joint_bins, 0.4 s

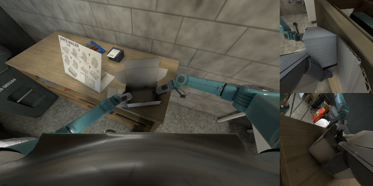R joints 56 37 -89 74 108 -38 -83, 444 -141 19, 16 5 -99, -9 100 4, 4, tips 16 43 122, 20 62 124, 5 63 124. L joints 10 27 -46 94 2 -18 -42, 461 98 35, 82 10 -56, -12 99 0, 0, tips 14 -36 125, 23 -47 124, 6 -49 122. Torso joints 450. Base. Head 0 60. Camera 95 0 640, 51 0 -86, 0 -100 0

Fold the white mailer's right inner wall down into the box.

151 122 92 147 67 142 203 0 128 131 128 128 128 127 128 128 128 128 128 128 128 128 128 128 0 128 128 128 128 128 128 128 128 128 128 128 128 128 128 128
